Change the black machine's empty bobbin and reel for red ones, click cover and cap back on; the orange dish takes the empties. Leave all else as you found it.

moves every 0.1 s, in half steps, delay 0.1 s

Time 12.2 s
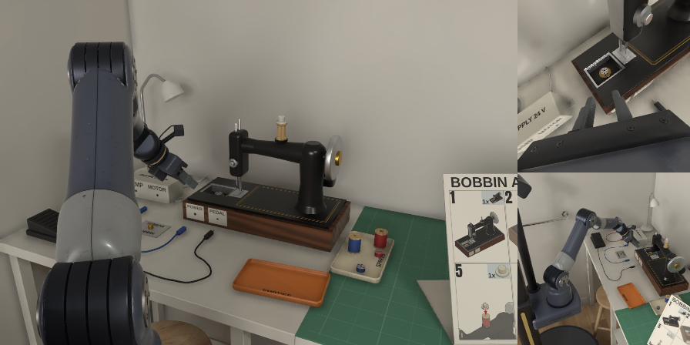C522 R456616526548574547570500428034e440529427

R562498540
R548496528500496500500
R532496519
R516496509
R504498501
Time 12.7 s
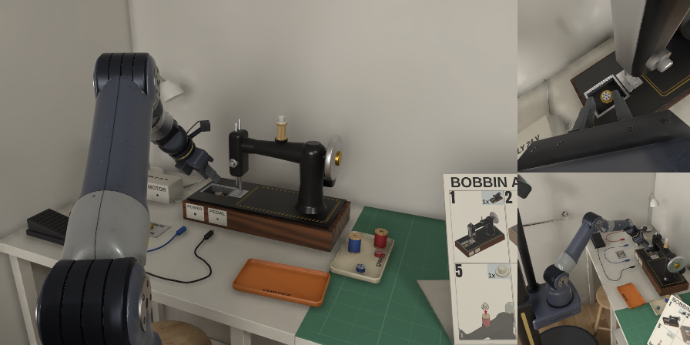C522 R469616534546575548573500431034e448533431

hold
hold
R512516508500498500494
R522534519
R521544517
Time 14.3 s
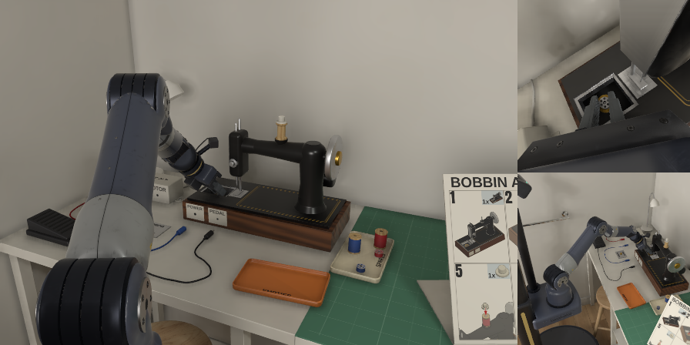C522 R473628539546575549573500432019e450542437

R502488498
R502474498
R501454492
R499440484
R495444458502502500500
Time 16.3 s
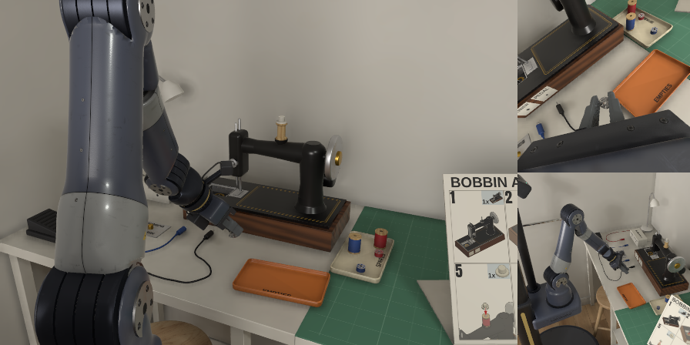C522 R491619462550574544565501424018e456504394

R576520438498508500500
R558546451500506498500
R537564469
R514568487
R501558496
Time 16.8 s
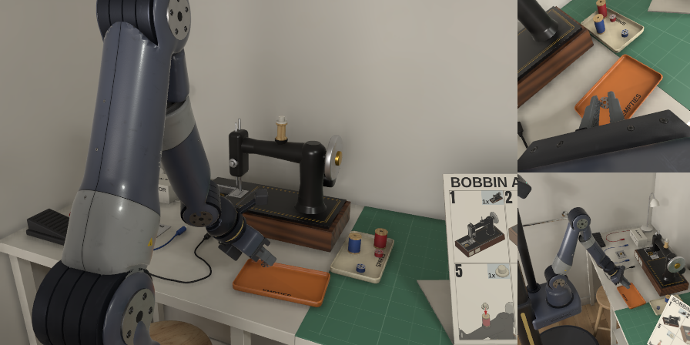C522 R507630449553574541561500421018e466506396

R498538500
R500520500
R500508500
hold
hold
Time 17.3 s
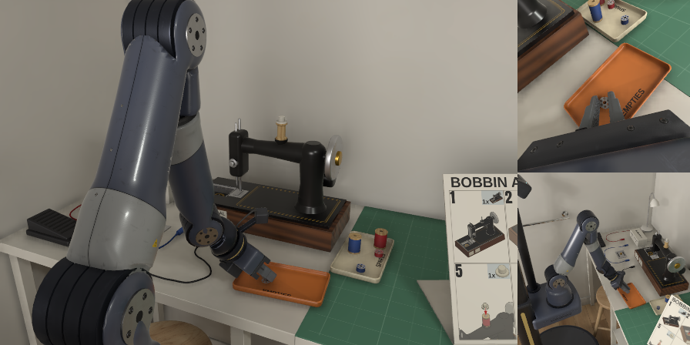C522 R507638449553574541561500421018e470512407

hold
hold
hold
R500500500
hold
hold
hold
R500500498500500500516
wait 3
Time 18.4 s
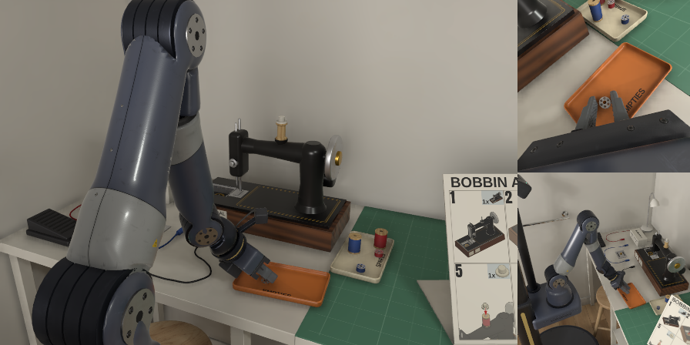C522 R506638449553574541561500421032e470513407

hold
hold
R502488500
R500468500
R502446500500502502500
R508426501500504500500
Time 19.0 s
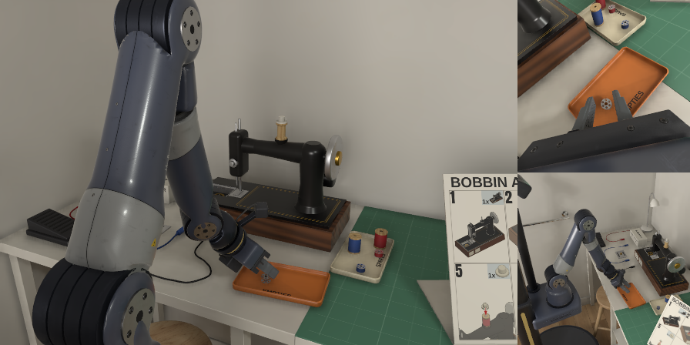C522 R506633449553574541561500421034e468510404

R530426509500508500500
R559446522500516500500
R580468531500524500500
R589486535498528500500
R591496535498530500500
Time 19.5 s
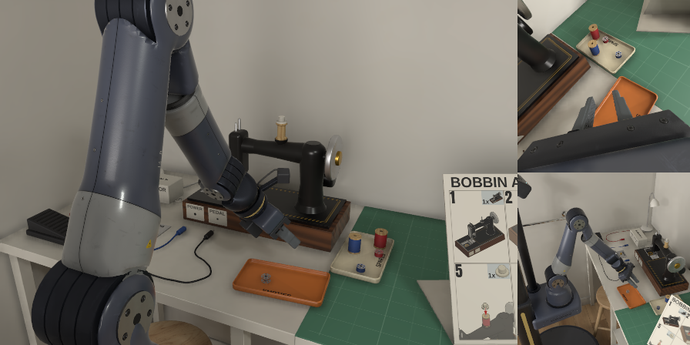C522 R521619455558575533549500413034e467505392

R591498535500528500500
R593496534500528500500
R595496534500530500500
R591498535500530500500
R591498535500530500500
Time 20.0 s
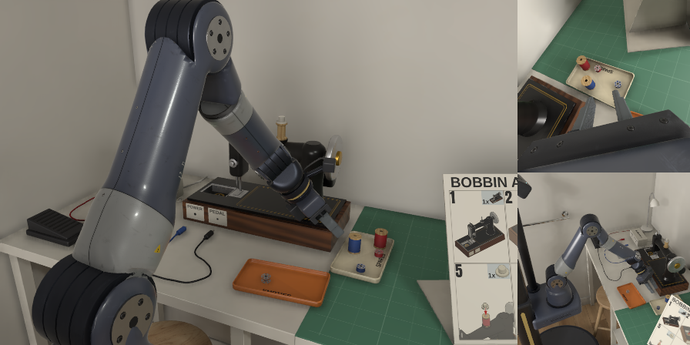C522 R546618465564576515523500403034e478513404

R585500532500526500500
R578506527500522500500
R560514520502516498500
R538522510502508498500
R516520501
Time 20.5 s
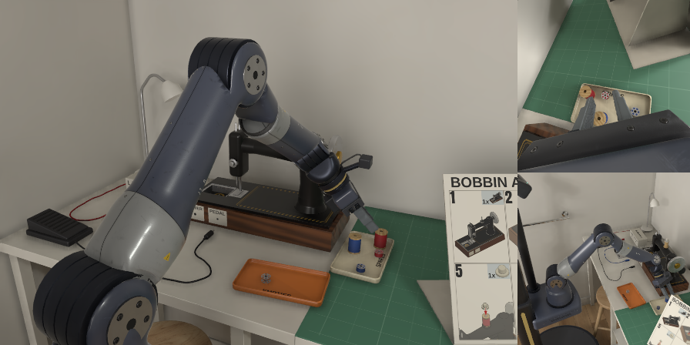C522 R567621473565576502502500400034e490526414

hold
R500500498
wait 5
R498498498
hold
hold
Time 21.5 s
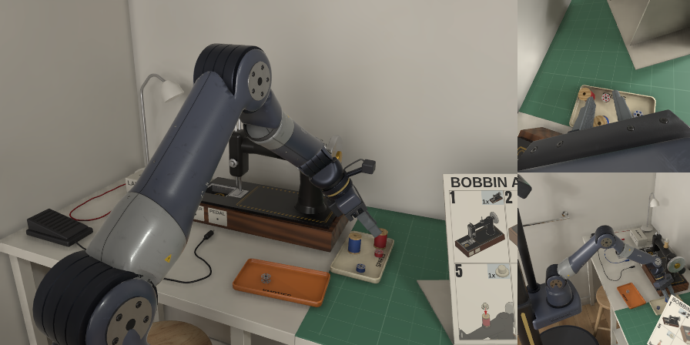C522 R568623473565576502502500400034e492529416

hold
R512514500500504500495
R522530500500508500500
R522542500
R516540499500504500500
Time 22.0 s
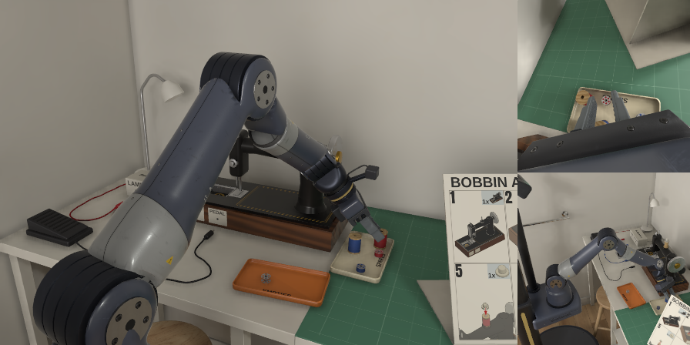C522 R571627473565576499499500400029e494532418

R508536499
R502530500
R500524498
R500520498
R500512498
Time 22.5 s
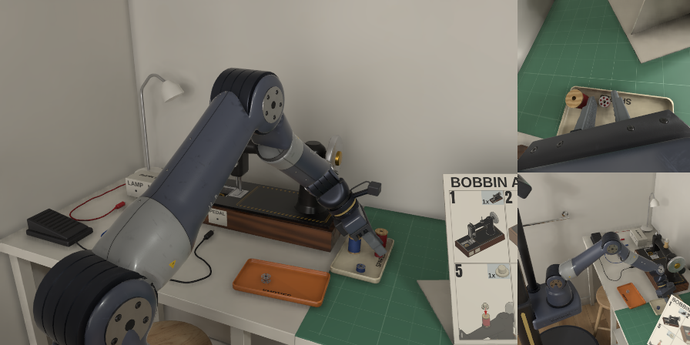C522 R573636473565576498497500400029e497539421

hold
hold
R500496498500500500471
hold
hold
hold
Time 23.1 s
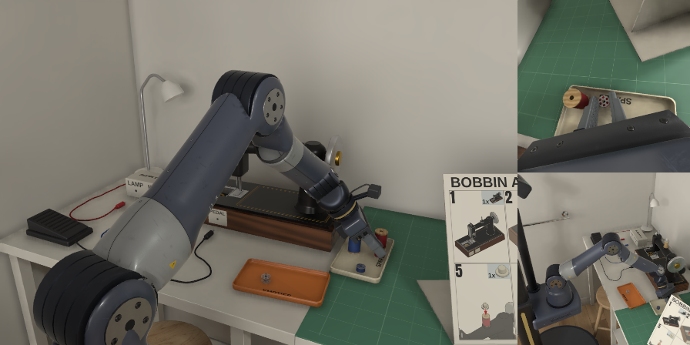C522 R573637473565576498497500400019e498539421

R498496498
R498478498
R500454498
R497432496
R489424494
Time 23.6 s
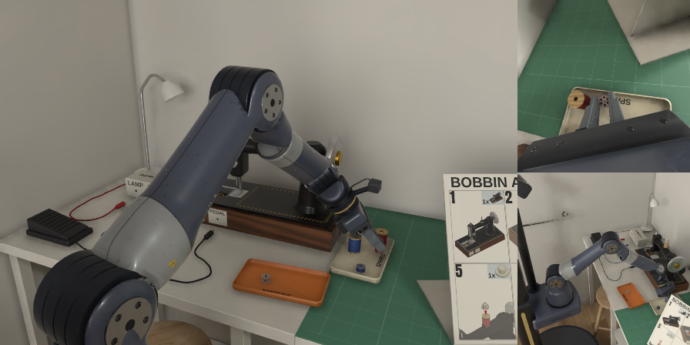C522 R573633473565576498497500400018e497537420

R460436483500496500500
R432454469500490500500
R416476460500488500500
R407490455500486500500
R404496460500486500500
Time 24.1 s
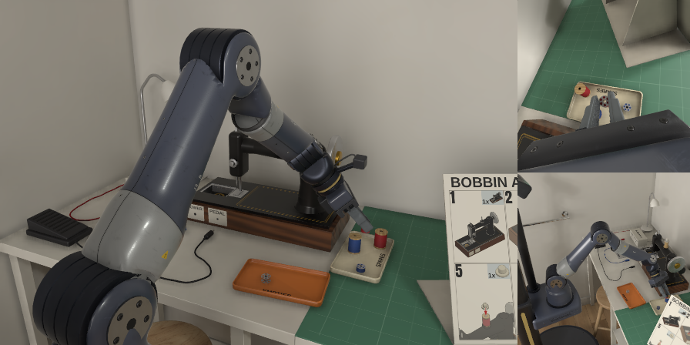C522 R560618467566575503504500400018e486521411

R401498469500484500500
R398498487498482502500
R397498506498482502500
R404498529500480500500
R409498550500478500500
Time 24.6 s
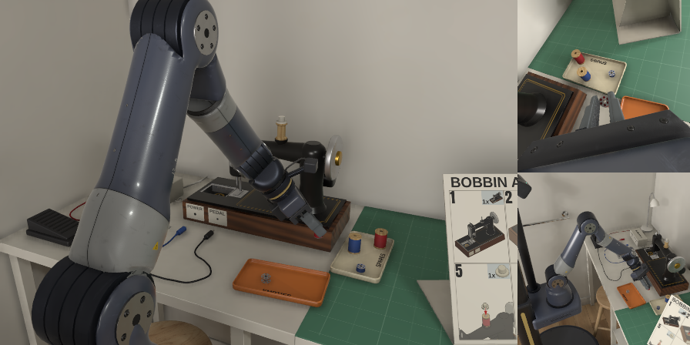C522 R532618462564576513520500402018e472511403

R418498567500480502500
R426498578500480502500
R431498583500480500500
R433496583500480500500
R433498583502480502500
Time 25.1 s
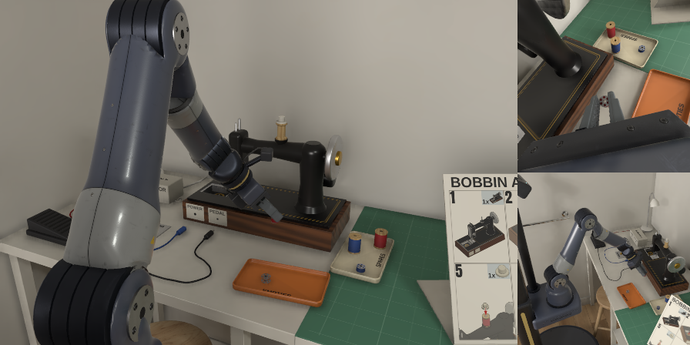C522 R510617481561576524538499408018e463513409

R433498583502480502500
R433496583500480500500
R433496583500480500500
R433498581502480500500
R431498581502480500500
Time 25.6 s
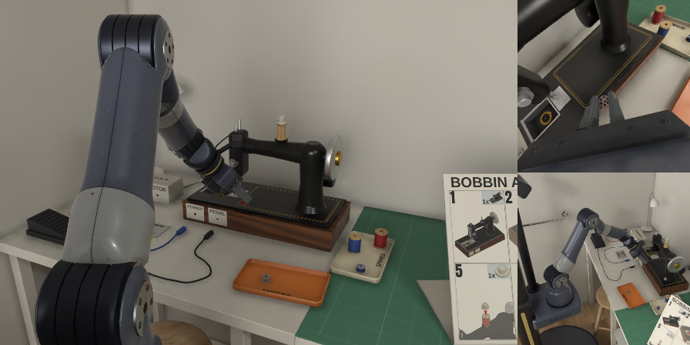C522 R491617504555576535555499416018e456519418

R431496583502480502500
R433496583500480502500
R439498582500480500500
R451502580502482500500
R483516566502488502500
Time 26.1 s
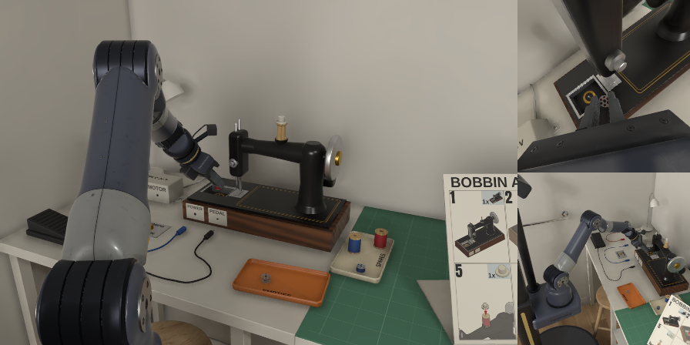C522 R472616527548576545569499428018e449530428

R518528546
R522532523
R509530506
R502516498
hold
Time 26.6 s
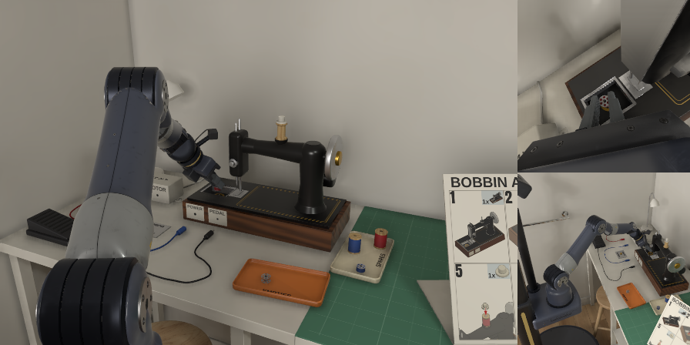C522 R472624538545576548573500431018e450540436

hold
hold
hold
R504498497
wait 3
R502500498
R502504498
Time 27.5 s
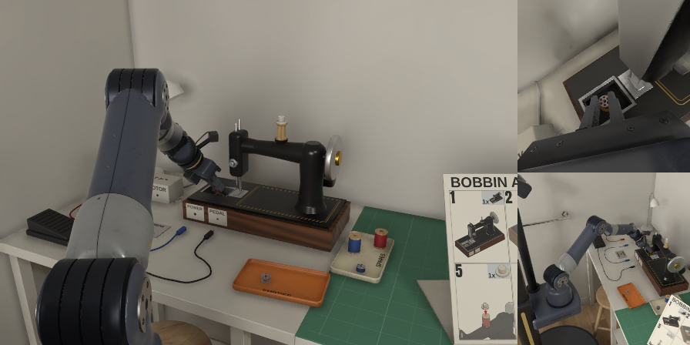C522 R472624538545576548573500431018e450540436

R502508498
R502508498
R502508498
R501508496
R502498498
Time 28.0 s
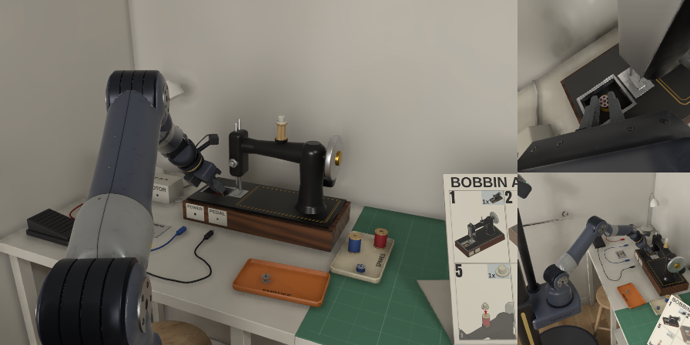C522 R472626538545576548573500431018e450541437

hold
hold
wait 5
R500498498
R500502498
R500506498
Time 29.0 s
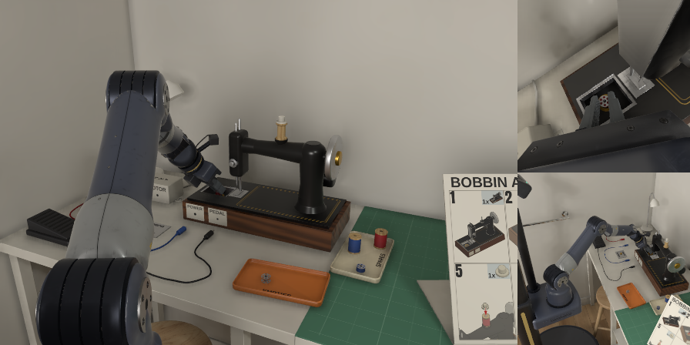C522 R472626538545576548573500431018e450541437

R502508498
R502508498
R502508498
R502508498
R502498498
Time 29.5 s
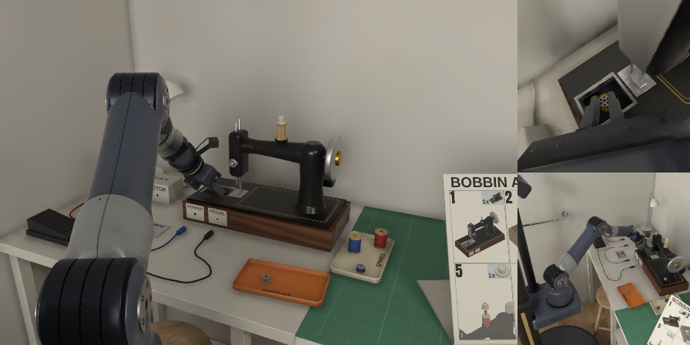C522 R472628538545575548573500431018e450542437

hold
hold
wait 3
R500498498500500500510
hold
hold
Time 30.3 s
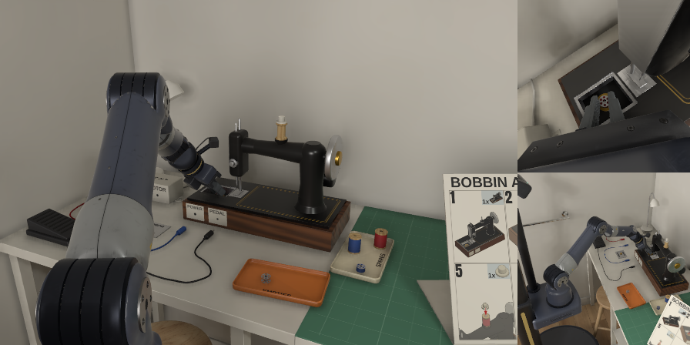C522 R472628538545576548573500431022e450542437

hold
R502496498
R502478498
R499458496
R490444490
R477442482
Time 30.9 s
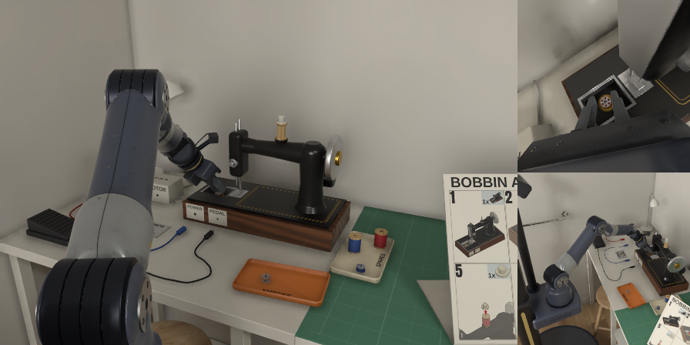C522 R472624538545576548573500431028e450540436

R451462464502504498500
R428486446502508498500
R418498439502508498500
R418500439502506498500
R418502439500508500500
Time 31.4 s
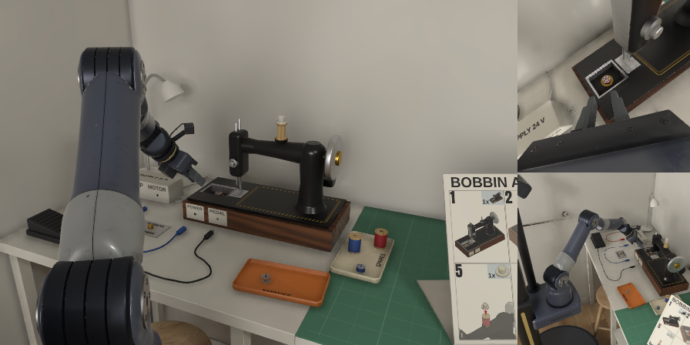C522 R457616527548574547570500429028e441530428

R418502437500508500500
R420506439502506498500
R425516442502506498500
R446540459500506500500
R472566477
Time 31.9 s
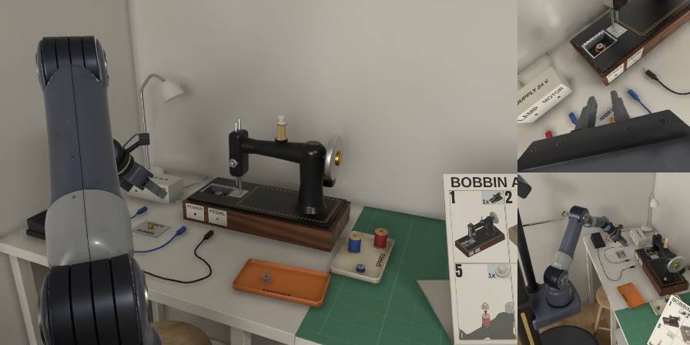C522 R434619511552573545565500424028e429526421

R490574490
R497568494500500500500
R501550496
R502532498
R502516498
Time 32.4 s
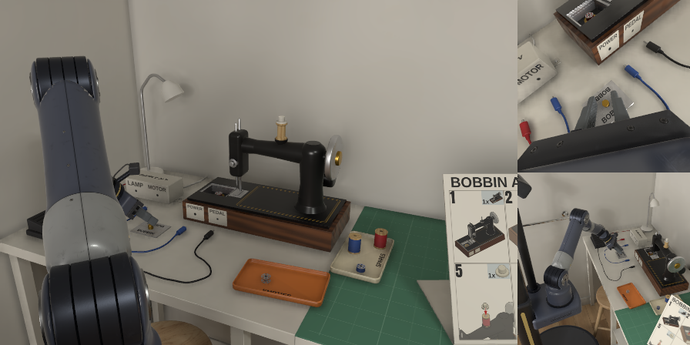C522 R430636508553573544564500423028e424535427

hold
hold
hold
R502498500500500500472
hold
hold
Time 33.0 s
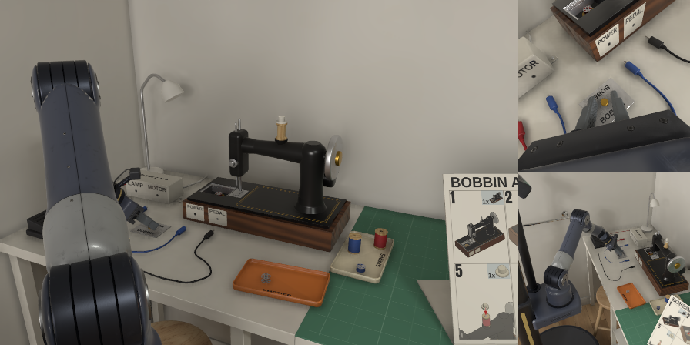C522 R430638508552573544564500423024e424536428

hold
hold
hold
R500488498
R500468498
R502446498
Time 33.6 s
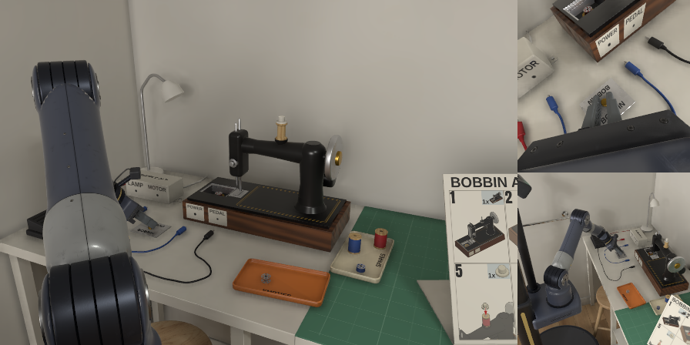C522 R430638508552573544564500423013e424536427

R502428500
R511422506
R532428521
R555448537
R573476548
